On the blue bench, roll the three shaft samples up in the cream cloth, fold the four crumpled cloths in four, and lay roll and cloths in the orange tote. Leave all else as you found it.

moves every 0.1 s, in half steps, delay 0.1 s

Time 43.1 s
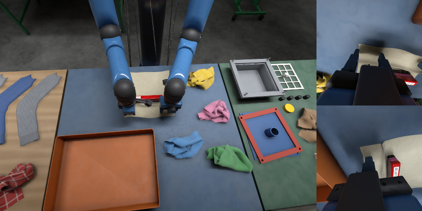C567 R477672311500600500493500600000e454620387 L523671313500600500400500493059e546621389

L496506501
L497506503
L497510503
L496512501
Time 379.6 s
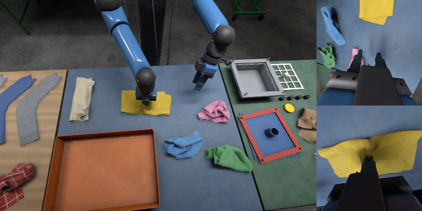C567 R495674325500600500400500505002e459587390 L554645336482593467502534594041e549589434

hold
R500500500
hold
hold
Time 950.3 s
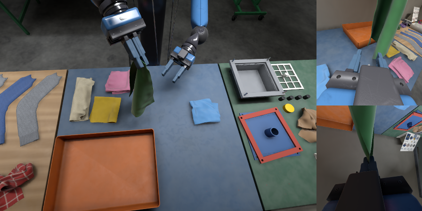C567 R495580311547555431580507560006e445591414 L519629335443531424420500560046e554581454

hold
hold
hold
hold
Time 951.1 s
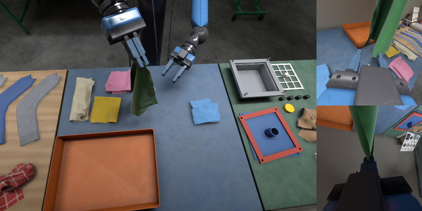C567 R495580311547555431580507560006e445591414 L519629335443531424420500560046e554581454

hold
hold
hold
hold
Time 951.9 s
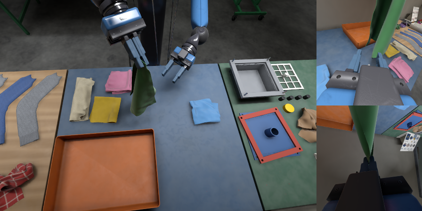C567 R495580311547555431580507560006e445591414 L519629334442531424421500561046e554581453

L507506491498508501500
L509508486498510501500
L511510485500514500496
L512510480500518500500
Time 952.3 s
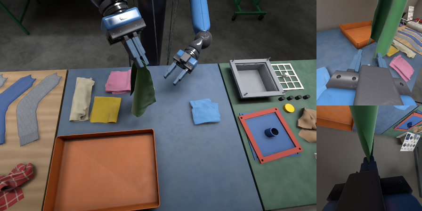C567 R495580311547555431580507560006e445591414 L520631332437530428425500566038e550583449

L511512478498520501496
L505512474499520503500
L497512471499520503496
L491512471499520503500
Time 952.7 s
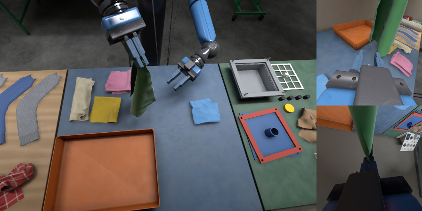C567 R495580311547555431580507560006e445591414 L522633327427528438436500577030e547587437

L489512472499520503496
L484512472499518503500
L478510472498516501500
L476508477500514500500
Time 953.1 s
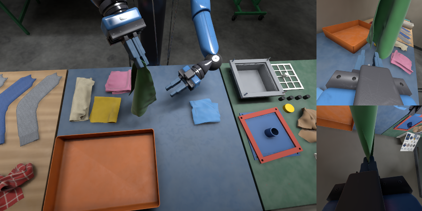C567 R495580311547556431580507560006e445591414 L519636321418526449447500585026e551590424

L478508483500510500500
L482506488500506500500
L485504489500504500500
L490502491
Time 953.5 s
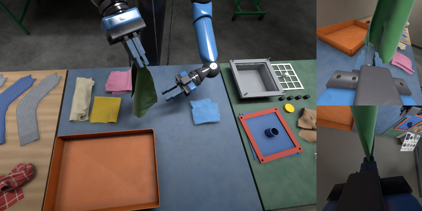C567 R495580311547555431580507560006e445591414 L514638317415526455453500588026e553591416

L494502496499502498500
L497500499
hold
hold
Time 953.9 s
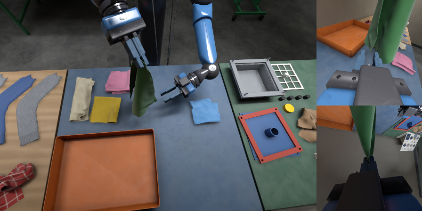C567 R495580311547555431580507560006e445591414 L513638316414526456454501589026e553591414

hold
hold
hold
hold
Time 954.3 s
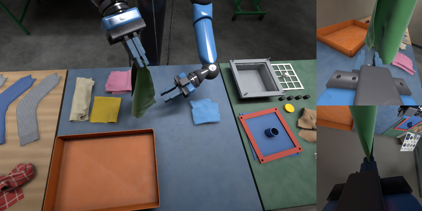C567 R495580311547555431580507560006e445591414 L513638316414526456454501589026e553591414

hold
hold
hold
L500500500
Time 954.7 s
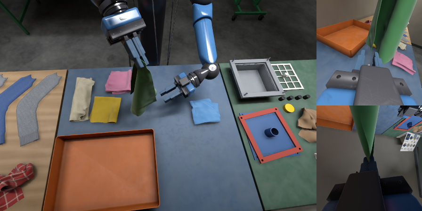C567 R495580311547555431580507560006e445591414 L513638316414526456454501589026e553591415

hold
hold
hold
hold
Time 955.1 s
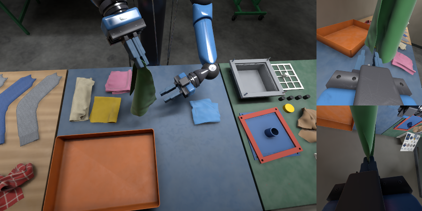C567 R495580311547555431580507560006e445591414 L513638316414526456454501589026e553591414

hold
hold
hold
hold
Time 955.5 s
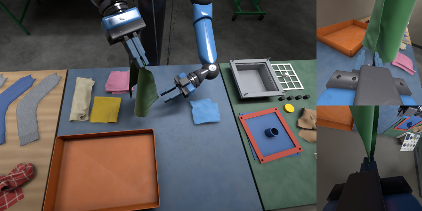C567 R495580311547555431580507560006e445591414 L513638316414526456454501589026e553591414

hold
hold
hold
hold
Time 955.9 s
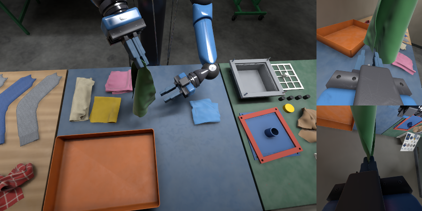C567 R495580311547555431580507560006e445591414 L513638316414526456454501589026e553591414

hold
hold
hold
hold
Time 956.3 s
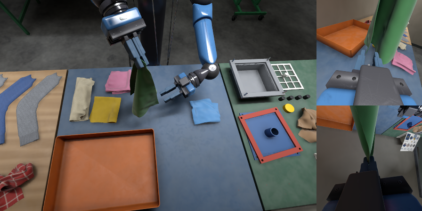C567 R495580311547555431580507560006e445591414 L513638316414526456454501589026e553591414

hold
hold
hold
hold
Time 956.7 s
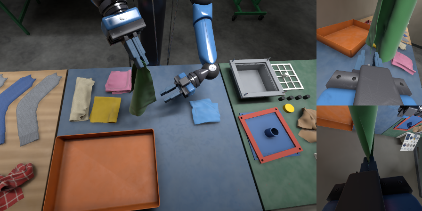C567 R495580311547555431580507560006e445591414 L513638316414526456454501589026e553591414

hold
hold
hold
hold
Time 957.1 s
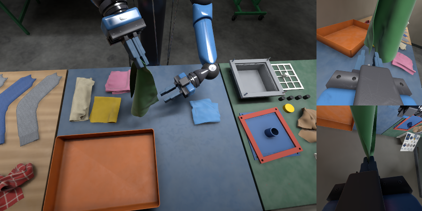C567 R495580311547555431580507560006e445591414 L513638316414526456454501589026e553591414

hold
hold
hold
R501500502
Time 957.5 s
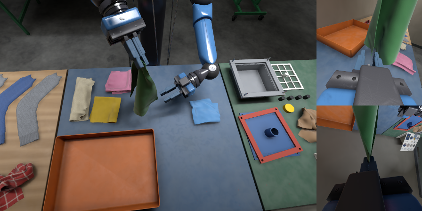C567 R495580311547555431580507560006e445591414 L513638316414526456454501589026e553591414

hold
hold
hold
hold
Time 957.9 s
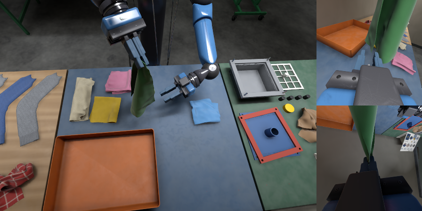C567 R495580311547555431580507560006e445591414 L513638316414526456454501589026e553591414

hold
hold
hold
hold
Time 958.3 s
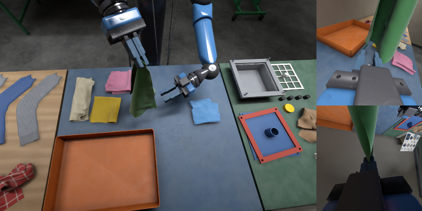C567 R495580311547555431580507560006e445591414 L513638316414526456454501589026e553591414

hold
hold
hold
hold
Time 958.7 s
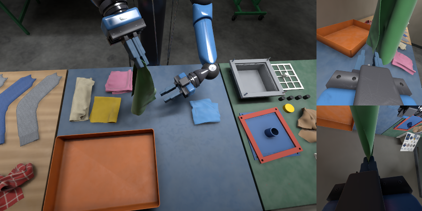C567 R495580311547555431580507560006e445591414 L513638316414526456454501589026e553591414

hold
hold
hold
hold
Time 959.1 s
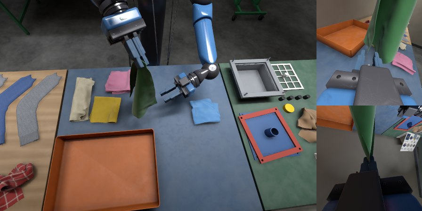C567 R495580311547555431580507560006e445591414 L513638316414526456454501589026e553591414

hold
hold
hold
hold
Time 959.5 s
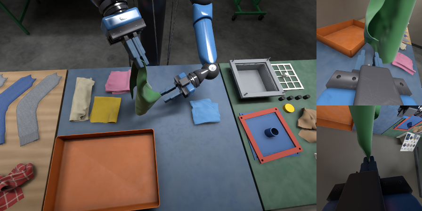C567 R495580311547555431580507560006e445591414 L513638316414526456454501589026e553591414

hold
hold
hold
hold
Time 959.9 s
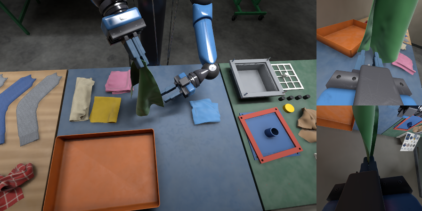C567 R495580311547555431580507560006e445591414 L513638316414526456454501589026e553591414

hold
hold
hold
hold
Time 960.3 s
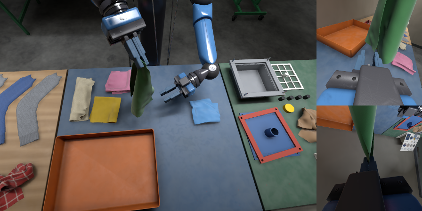C567 R495580311547555431580507560006e445591414 L513638316414526456454501589026e553591414

hold
hold
hold
hold
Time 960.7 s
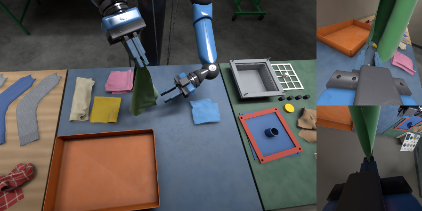C567 R495580311547555431580507560006e445591414 L513638316414526456454501589026e553591414

hold
hold
hold
hold
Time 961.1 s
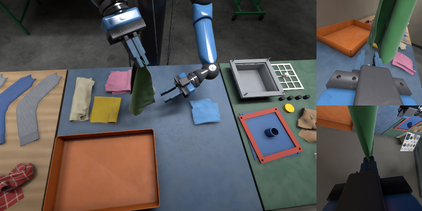C567 R495580311547555431580507560006e445591414 L513638316414526456454501589026e553591414

hold
R500500500500500500508
hold
hold
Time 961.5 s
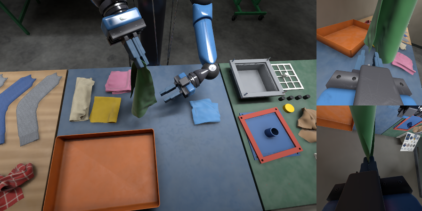C567 R495580311547555431580507560006e445591414 L513638316414526456454501589026e553591414

hold
hold
hold
hold
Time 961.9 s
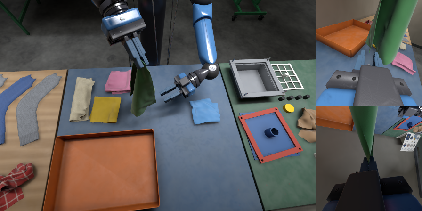C567 R495580311547555431580507560006e445591414 L513638316414526456454501589026e553591414

hold
hold
hold
hold
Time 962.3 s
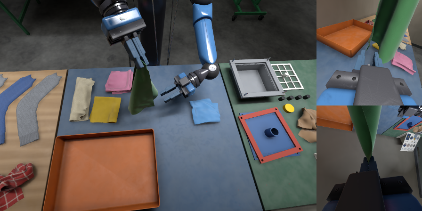C567 R495580311547555431580507560006e445591414 L513638316414526456454501589026e553591414

hold
hold
hold
hold
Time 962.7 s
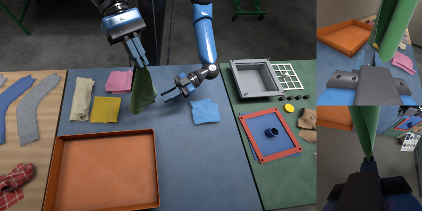C567 R495580311547555431580507560006e445591414 L513638316414526456454501589026e553591414

hold
hold
hold
hold
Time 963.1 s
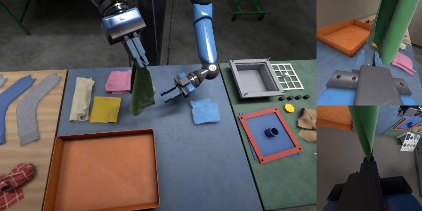C567 R495580311547555431580507560006e445591414 L513638316414526456454501589026e553591414

hold
hold
hold
hold
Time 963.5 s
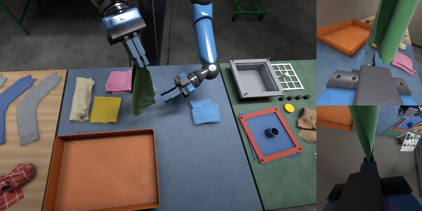C567 R495580311547555431580507560006e445591414 L513638316414526456454501589026e553591414

hold
hold
hold
hold
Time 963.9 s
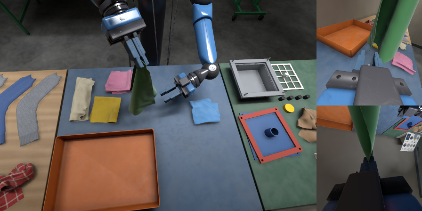C567 R495580311547555431580507560006e445591414 L513638316414526456454501589026e553591414

hold
hold
hold
hold
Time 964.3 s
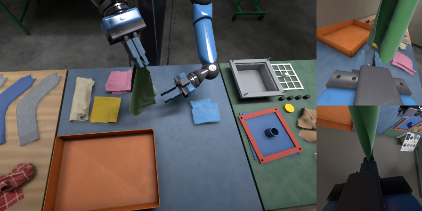C567 R495580311547555431580507560006e445591414 L513638316414526456454501589026e553591414

hold
hold
hold
hold
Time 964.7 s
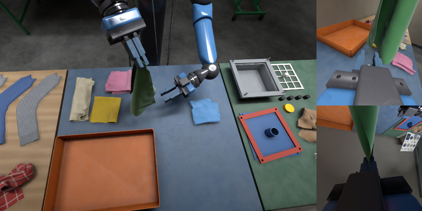C567 R495580311547555431580507560006e445591414 L513638316414526456454501589026e553591414

hold
hold
hold
hold
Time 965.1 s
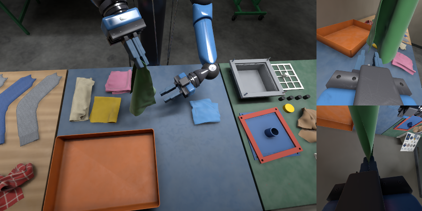C567 R495580311547555431580507560006e445591414 L513638316414526456454501589026e553591414

hold
hold
hold
hold
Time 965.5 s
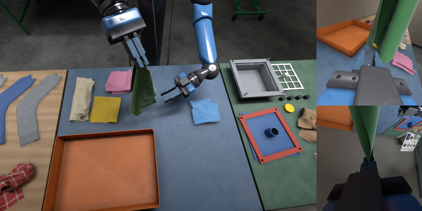C567 R495580311547555431580507560006e445591414 L513638316414526456454501589026e553591414

hold
hold
hold
hold
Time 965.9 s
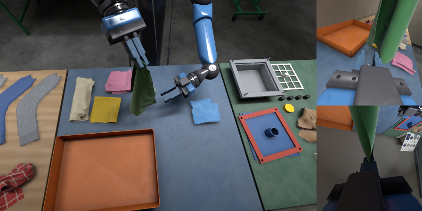C567 R495580311547555431580507560006e445591414 L513638316414526456454501589026e553591414

hold
hold
hold
hold
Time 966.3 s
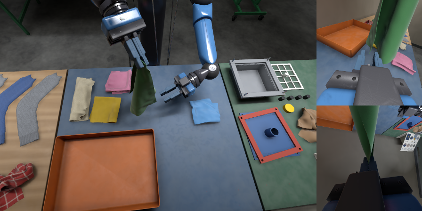C567 R495580311547555431580507560006e445591414 L513638316414526456454501589026e553591414

hold
L497500499
L492502497500500500504
L487504494
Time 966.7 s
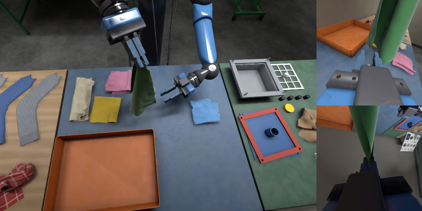C567 R495580311547555431580507560006e445591414 L513638316414526456454501589026e553591414

L482506492500500500506
L477506490
L473508487
L473508485
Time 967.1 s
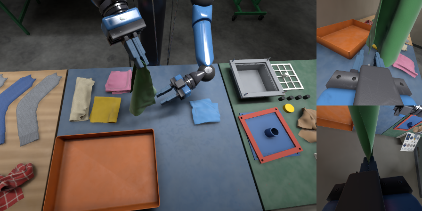C567 R495580311547555431580507560006e445591414 L508639314414526456454501589032e553591412

L473508485
L476506488
L479506491
L487504494
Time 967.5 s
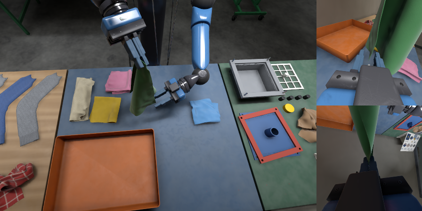C567 R495580311547555431580507560006e445591414 L502641311414526456454501589032e553591409

L491502495
hold
hold
hold
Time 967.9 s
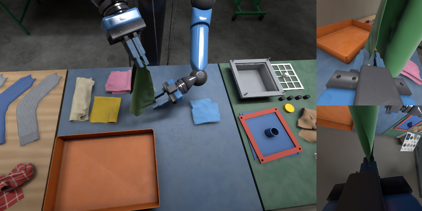C567 R495580311547555431580507560006e445591414 L501642310414526456454501589032e553591407

hold
hold
hold
hold
